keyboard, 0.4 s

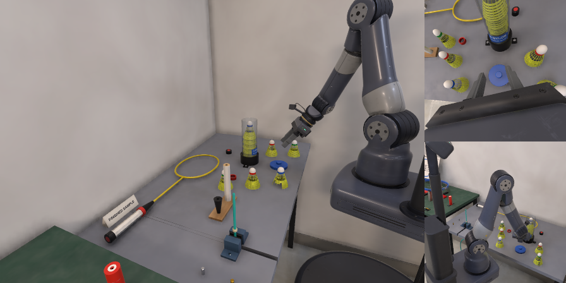R 300 403 970, -63 76 13, 20 0 98, 46. Base. Camera 526, -2 36 93, 100 6 0

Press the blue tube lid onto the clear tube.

> f41 s1 l1
